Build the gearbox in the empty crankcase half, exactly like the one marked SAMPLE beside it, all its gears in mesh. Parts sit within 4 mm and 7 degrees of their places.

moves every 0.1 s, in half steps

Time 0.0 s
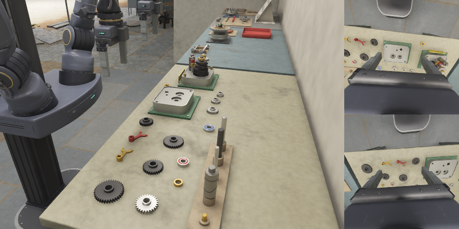C529 R457568444500600500526500597110e382493429 L478560511500600500526500597110e421492564

R497498501 L497498501
B504498499
B516493498
L501500498 B531487496
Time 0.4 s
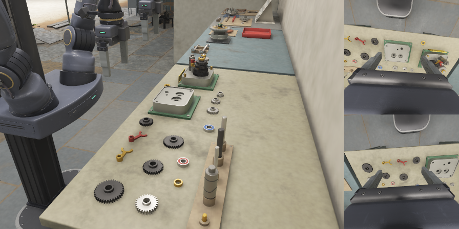C529 R459567441500600500526500596110e384493427 L481559509500600500526500596110e424492562

B544481495
B550478494
B551478494
B545480494
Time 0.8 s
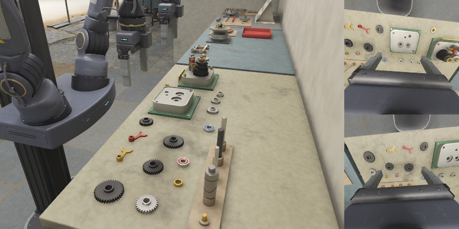C529 R477568425499600500528500596110e399493414 L499560492500600500528500596110e441492548

B533486495
B518492497
hold
hold
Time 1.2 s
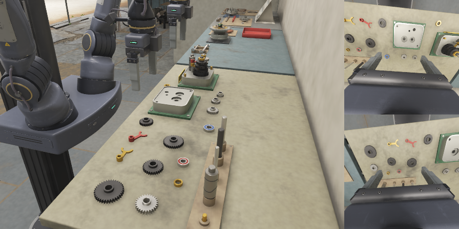C529 R481567420500600500529500596110e405493407 L504559487500600500529500596110e449492542

hold
hold
hold
hold
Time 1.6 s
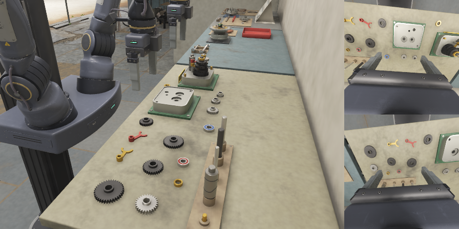C529 R481568420500600500529500596110e406493407 L505560487500600500529500596110e449492541

hold
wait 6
R497498501
hold
hold
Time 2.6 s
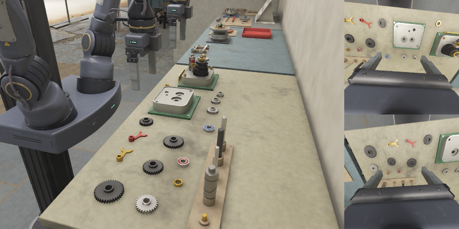C529 R481568420500600500529500596110e405493407 L504560487500600500529500596110e449492542

R502504490500500500460 L495502515
R508512473500498500460 L492506532
R518524451500494500460 L485510557
R527536431500486500500 L479516580
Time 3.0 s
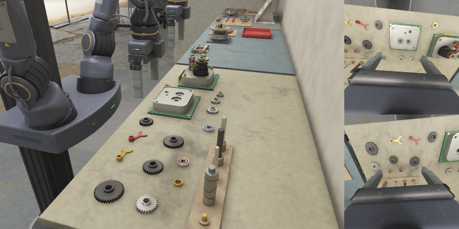C529 R484571413499600500526500597108e407493406 L503561495500600500529500596110e446492546

R533544416500480500500 L475520599
R537546409498474499460 L474520605
R538548405498472499460 L472522610
R538548405499472497460 L473522608
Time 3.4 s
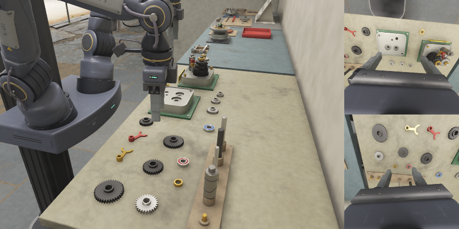C529 R492581394499600500508500600050e416498402 L498566516500600500529500596110e434492557

R538546407501472498467 L473522608
R538546405500472500500 L473520608
R538548405498472499500 L473520608
R538548405498472499500 L474520607
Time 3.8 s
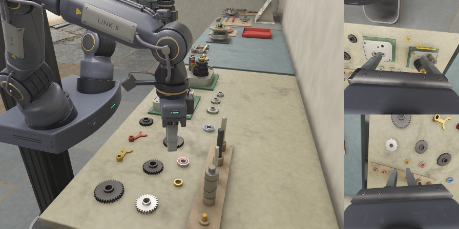C529 R500591375499600500488500599024e427506394 L492571539500600500529500596110e422493564

R538546407499472497500 L475520599
R538548407499472497500 L477518590
R538548407499472497500 L483512567
R538548407500472500500 L488508545
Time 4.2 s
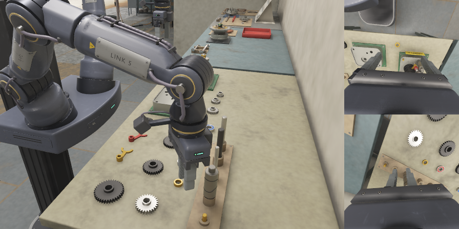C529 R508601356500600500468500595024e437519386 L489574555500600500529501596110e414494566

R534550415500480500500 L493504525
R530552428498488499500 L495502515
R519544454 L496500509
R509532475498498499500 L498500505
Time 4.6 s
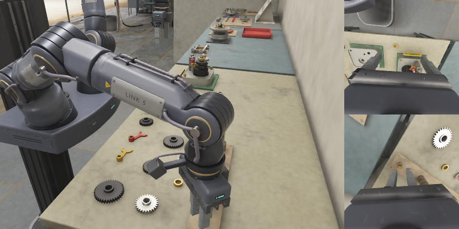C529 R513611343499600500461500592024e446536380 L488575558500600500529500596110e413494566

R501518492
R501512498
R499506502
R499504502
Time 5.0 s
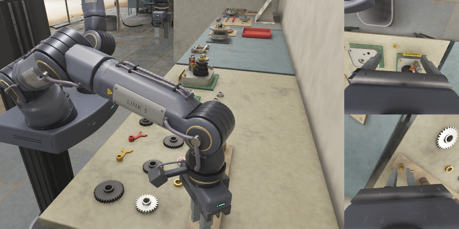C529 R514614342499600500461500592024e447539380 L488575558500600500529500596110e413494566

hold
hold
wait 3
L497498503
hold
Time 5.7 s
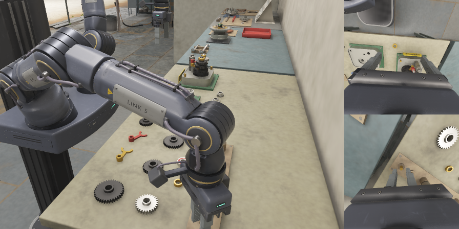C529 R514614342499600500461500592024e447539380 L488575558500600500529500596110e413494566

hold
hold
R499510502
R500522500
R500530500
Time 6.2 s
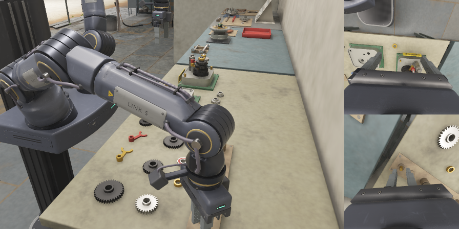C529 R514616342499600500461500592024e448540380 L488575558500600500529500596110e413494566

R498526499
R497518501
R497506501
hold
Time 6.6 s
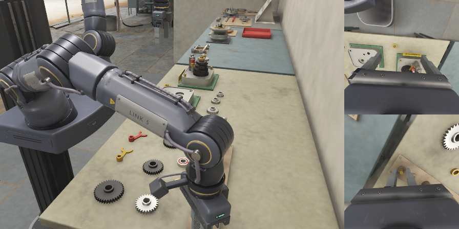C529 R514620342499600500461500592024e448541379 L488575558500600500529500596110e413494566

hold
hold
R499498502500500500476
hold
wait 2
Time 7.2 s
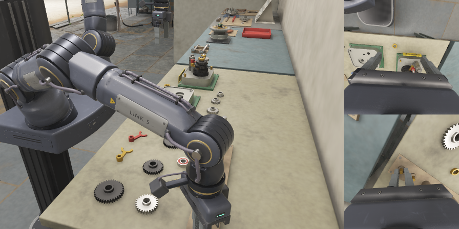C529 R514620342499600500461500592009e448541379 L488575558500600500529500596110e413494566

hold
hold
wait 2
R497482501
R497466507
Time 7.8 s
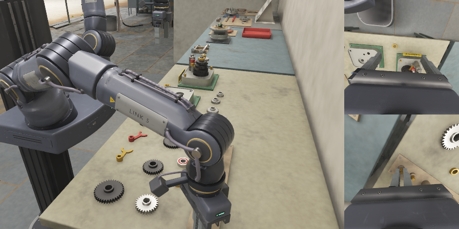C529 R514618342499600500461500592008e448541379 L488575558500600500529500596110e413494566

R491452533
R486452566
R479464594
R475482609
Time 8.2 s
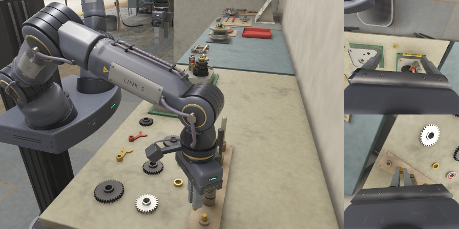C529 R511611356500600499461500592008e443528383 L488575558500600500529500596110e413494566

R473492617
R472492619
R473492617
R473492617e480460530
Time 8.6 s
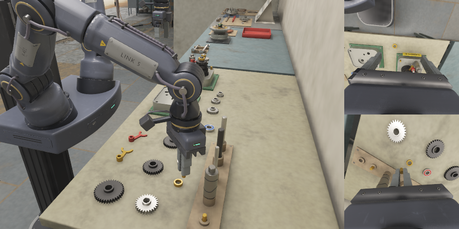C529 R506609380500600499461500592008e438516391 L488575558500600500529500596110e413494566

R473492617
R474494616
R475492618
R475494618
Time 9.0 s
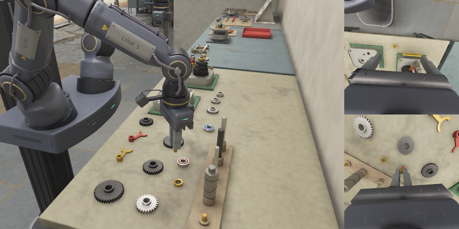C529 R501608404500600499461501592008e435509398 L488575558500600500529500596110e413495566

R474492616
R473494617
R473492617
R474494616
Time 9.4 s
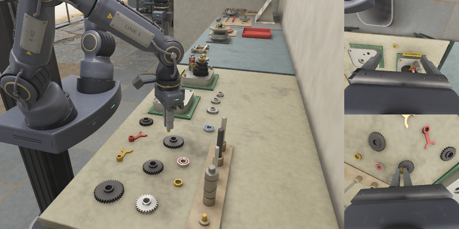C529 R496607428500600499461500592008e435504406 L488575558500600500529500596110e413495566

R473492617
R472494615
R473492617
R473494617
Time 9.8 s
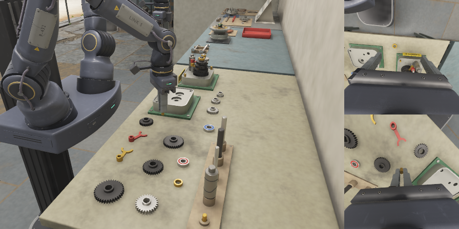C529 R492606449500600499461501592008e437502417 L488575558500600500529500596110e413495566

R474494616
R475494614
R476494612
R475498603
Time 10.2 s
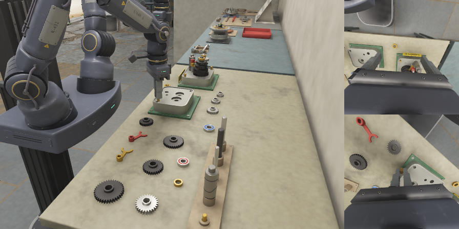C529 R486605475500600499461501592008e440502429 L488575558500600500529500596110e413495566

R481506575
R487510549
R493512521
R495510506
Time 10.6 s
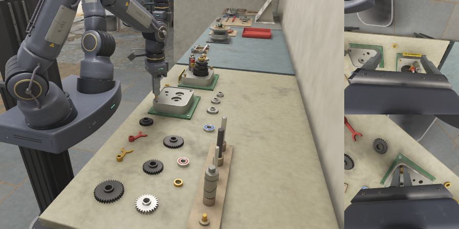C529 R484607484500600499461500592008e442503436 L488575558500600500529500596110e413495566

R499508497
R499506497
L496498498
hold
hold
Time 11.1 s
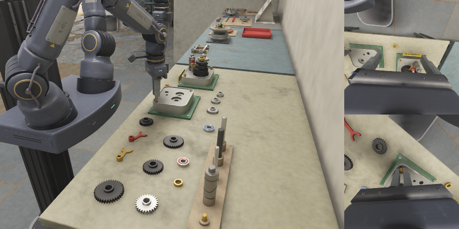C529 R484608484500600500461500592008e443503437 L488575558500600500529500596110e413495566

hold
hold
R497498497
hold
R497498497
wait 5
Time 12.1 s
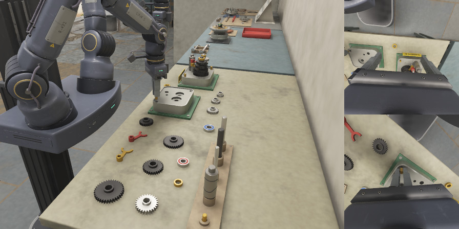C529 R484608484500600500461500592008e443503436 L488575558500600500529500596110e413495566

R498506499
R498516499
R498518499
R498514499
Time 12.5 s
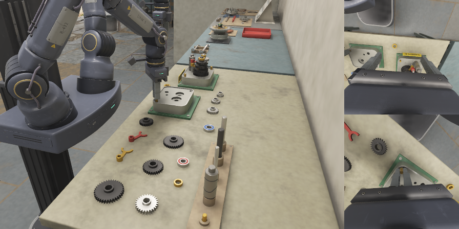C529 R484611484500600500461500592008e444504437 L488575558500600500529500596110e413495566

R498508499
hold
hold
R496508498
R496516498
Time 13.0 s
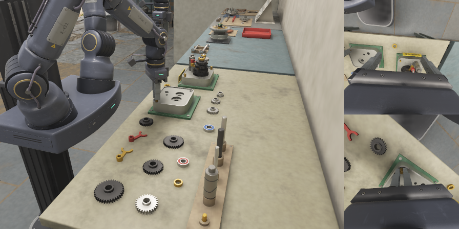C529 R484612484500600500461500592008e445505437 L488575558500600500529500596110e413494566

R496522498
R496522498
R496520498
R496518498
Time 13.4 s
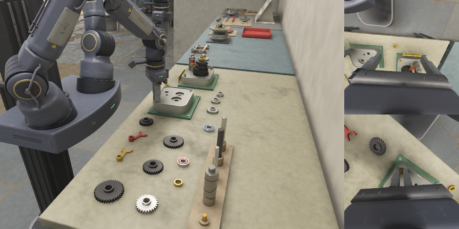C529 R485614484500600500461500592009e445505438 L488575558500600500529500596110e413494566

hold
hold
R496502498
R496494498
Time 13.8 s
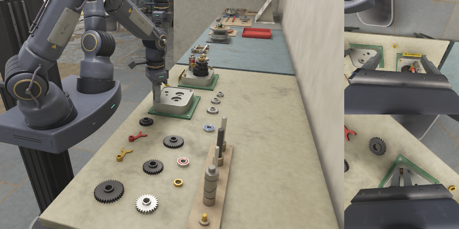C529 R485614484500600500461500592008e445505438 L488575558500600500529500596110e413495566

R496492498
hold
hold
hold
R496498498
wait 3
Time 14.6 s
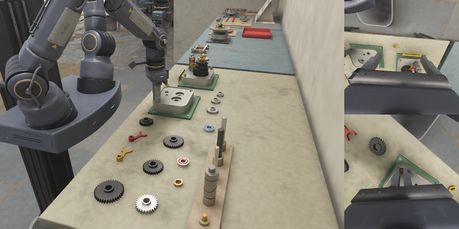C529 R485614484500600500461500592008e445505438 L488575558500600500529500596110e413495566

R498498499
hold
hold
hold
R498498499500500500512
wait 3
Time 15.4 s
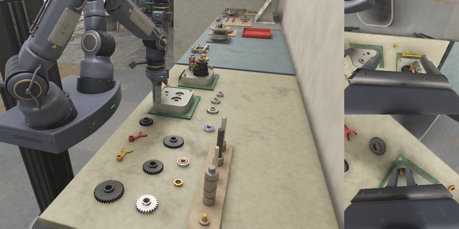C529 R485614484500600500461500592020e445505438 L488575558500600500529500596110e413495566

hold
hold
R498480495501500498503
R498462486
R506452457500504500500
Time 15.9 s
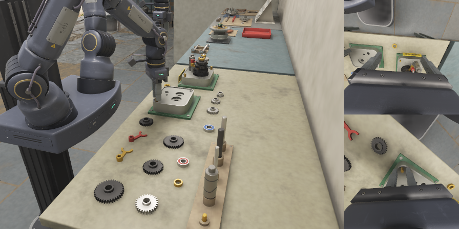C529 R485611484500600500461500592023e443504436 L488575558500600500529500596110e413495566

R514458425500512500500
R524470399500522500500
R524482388500530500500
R527486383500536500500
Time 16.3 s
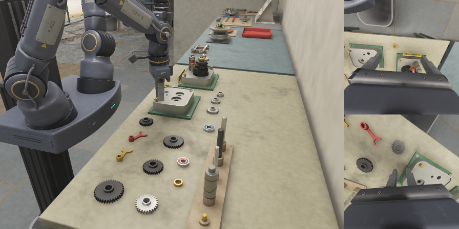C529 R488604468500600500471500596023e438501426 L488575558500600500529500596110e413495566

R527486383500538500500
R526486384500538500500
R527486383500538500500
R528486381500538500500
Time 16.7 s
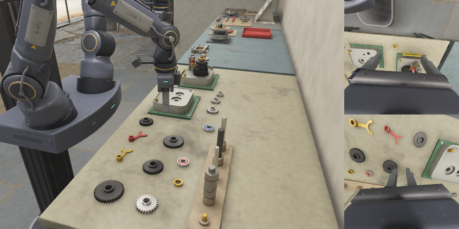C529 R495601441500600500501500600023e434500416 L488575558500600500529500596110e413495566

R526488384500536500500
R527486383498536499500
R526486384498536499500
R527486383500538500500
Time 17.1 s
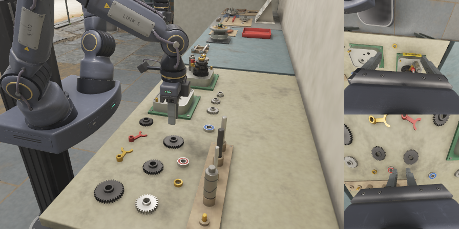C529 R501598417500600500527500596023e433502410 L488575558500600500529500596110e413495566

R526488384500536500500
R529486383500536500500
R527486383500538500500
R525488386500536500500
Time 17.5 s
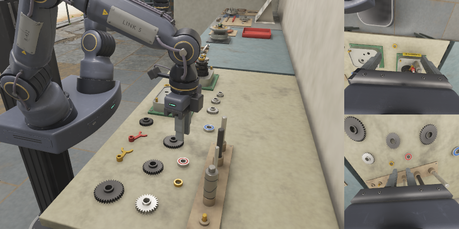C529 R507596393500600501551499586023e436506404 L488575558500600500529500596110e413495566

R526486384498536499500
R527486387498536499500
R527490387498538499500
R526506389500538500500
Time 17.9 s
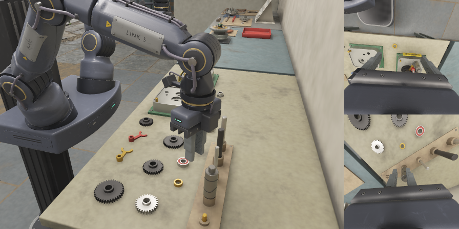C529 R513594369500600500572500570023e443515398 L488575558500600500529500596110e413495566

R522526402500536500500
R516560426498534499500
R510582454499530497500
R504578477499520497500
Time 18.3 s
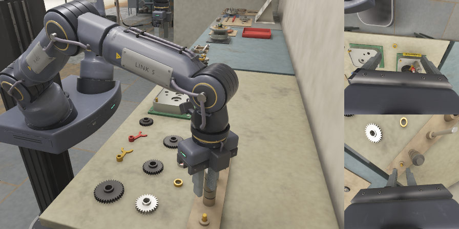C529 R517605354500600501586500550023e450528391 L488575558500600500529500596110e413495566

R502552490
R501530498
R499516502
R499508502
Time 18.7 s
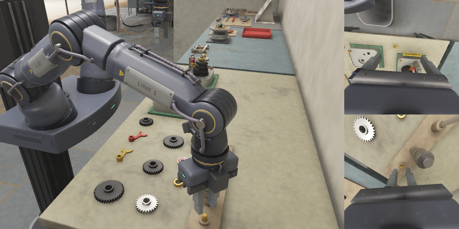C529 R517613352501600500588499547023e452532390 L488575558500600500529500596110e412495566

R497504501
hold
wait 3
R499498502
R501498503
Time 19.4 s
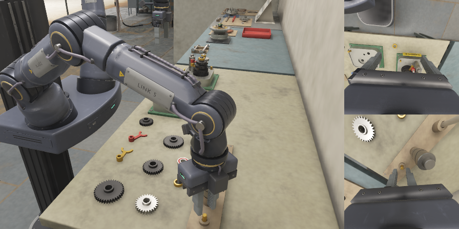C529 R517614352501600500588499547023e452532390 L488575558500600500529500596110e413495566

hold
hold
hold
R499510502
R498524504
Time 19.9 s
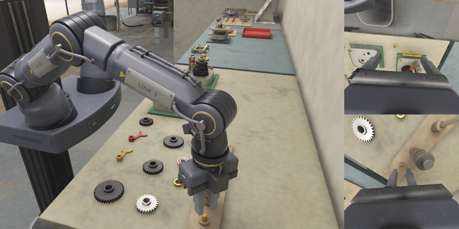C529 R517614353501600500588499547023e452532390 L488575558500600500529500596110e413495566

R497532503
R497528501
R498516499500500500500
hold
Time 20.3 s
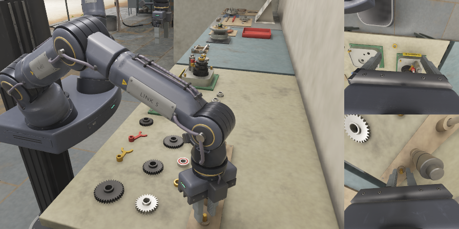C529 R517620353500600500588500547023e453534390 L488575558500600500529500596110e413495566

hold
hold
R497498501500500500476
hold
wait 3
